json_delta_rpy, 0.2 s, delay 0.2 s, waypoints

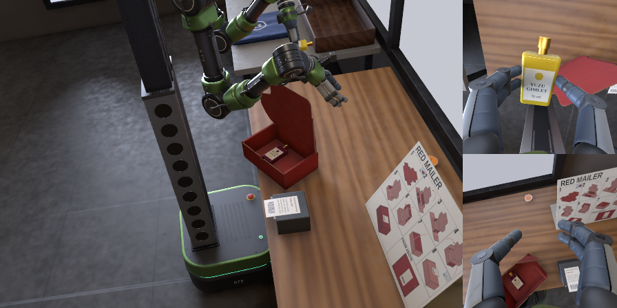R 441 -376 412, 62 -13 -77, -20 -98 0, 58, tips 0 -38 146, 12 36 146, -12 37 147. L 406 -3 390, 16 -3 -99, -14 -99 0, 51, tips 0 32 145, 12 -35 147, -12 -37 146. Base. Camera 66 -1460 1235, 1 74 -67, 98 -15 -15

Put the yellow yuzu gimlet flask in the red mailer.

{"right": {"position": {"x": -1.5, "y": -5.8, "z": -1.2}, "rotation": {"roll": 0.3, "pitch": 0.0, "yaw": 0.2}, "grip": 0.47, "thumb": {"thumb_x": 0.0, "thumb_y": -0.5, "thumb_z": 0.0}, "index": {"index_x": 0.0, "index_y": 0.4, "index_z": -0.1}, "middle": {"middle_x": 0.0, "middle_y": 0.6, "middle_z": -0.1}}, "left": {"position": {"x": -1.6, "y": -6.2, "z": 0.9}, "rotation": {"roll": 0.1, "pitch": 0.1, "yaw": 0.0}, "grip": 0.29, "thumb": {"thumb_x": 0.0, "thumb_y": -14.2, "thumb_z": -4.1}, "index": {"index_x": 0.0, "index_y": 17.0, "index_z": -3.7}, "middle": {"middle_x": 0.0, "middle_y": 8.6, "middle_z": -1.4}}, "base": {"forward": -13.5, "left": -78.3, "turn_left": 2.7}}
